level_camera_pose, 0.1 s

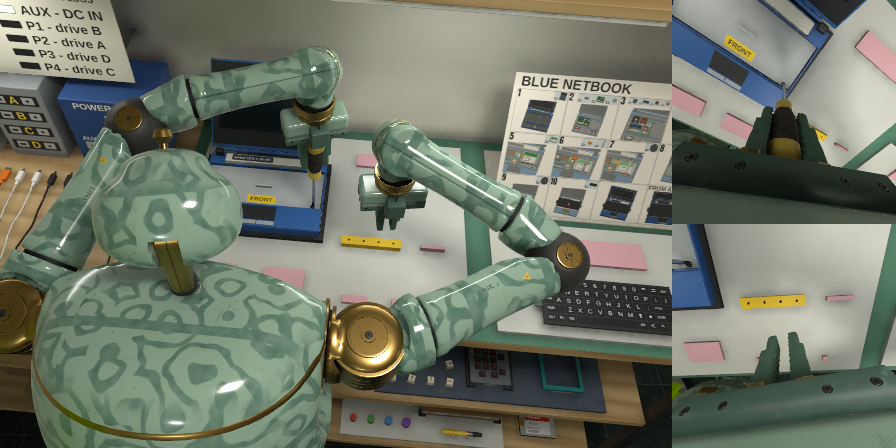R 120 868 654, 0 100 6, 100 0 9, 13. L -15 820 761, 0 100 2, 96 0 26, 29. Base. Camera 1842, 3 80 60, 100 -3 0
R530717413500600506600500509013 L496705440500600502596500526029 B500500500

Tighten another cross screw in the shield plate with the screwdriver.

R530717414500600505600500509013 L496706440500600501597500526000
